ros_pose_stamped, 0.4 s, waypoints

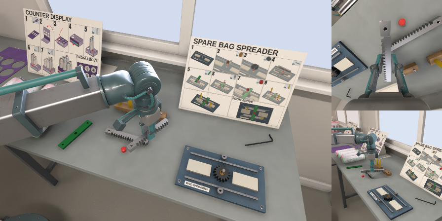R 509 -567 92, 0 1 -100, 50 87 1, 21. Base. Camera 178 -721 617, 64 18 -75, 29 -96 2
pose: {position: {x: 0.5094, y: -0.5675, z: 0.0918}, orientation: {x: -0.258, y: -0.966, z: -0.004, w: 0.001}}
gripper: {position: 0.0207}
base: {forward: 0.0000, left: 0.0000, turn_left: 0.000}

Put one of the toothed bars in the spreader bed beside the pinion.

pose: {position: {x: 0.4777, y: -0.6717, z: 0.0939}, orientation: {x: 0.122, y: -0.993, z: -0.001, w: -0.001}}
gripper: {position: 0.0100}
